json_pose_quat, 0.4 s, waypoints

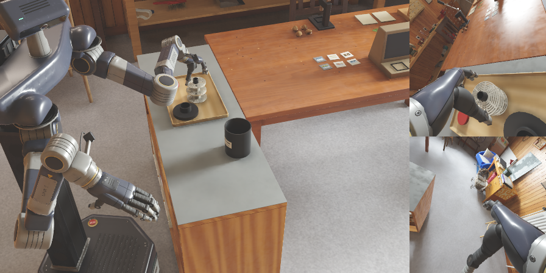R 391 -451 364, 0 0 -100, 100 0 0, 96, tips 15 -36 106, 21 130 107, 4 130 108, -13 131 105, -30 123 86. L 415 551 117, 0 0 -100, -56 -83 0, 96, tips 15 12 123, 24 -106 124, 6 -106 126, -10 -39 70, -22 -38 62. Base. Camera 726 -1185 1251, -13 76 -64, 99 13 -4
{"right": {"position": [0.391, -0.451, 0.364], "rotation": [0.001, -0.707, -0.707, 0.000], "gripper": 0.096, "thumb": [0.015, -0.036, 0.106], "index": [0.021, 0.130, 0.107], "middle": [0.004, 0.130, 0.108], "ring": [-0.013, 0.131, 0.105], "little": [-0.030, 0.123, 0.086]}, "left": {"position": [0.415, 0.551, 0.117], "rotation": [0.001, 0.957, -0.291, -0.001], "gripper": 0.096, "thumb": [0.015, 0.012, 0.123], "index": [0.024, -0.106, 0.124], "middle": [0.006, -0.106, 0.126], "ring": [-0.010, -0.039, 0.070], "little": [-0.022, -0.038, 0.062]}, "base": [0.000, 0.000, 0.000]}

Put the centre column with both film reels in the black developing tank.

{"right": {"thumb": [0.015, -0.036, 0.107], "index": [0.021, 0.129, 0.107], "ring": [-0.013, 0.130, 0.105], "little": [-0.030, 0.124, 0.084]}, "left": {"position": [0.413, 0.548, 0.110], "gripper": 0.067, "thumb": [0.015, -0.007, 0.124], "index": [0.024, -0.083, 0.125], "middle": [0.006, -0.086, 0.125], "ring": [-0.010, -0.041, 0.066], "little": [-0.022, -0.039, 0.060]}}
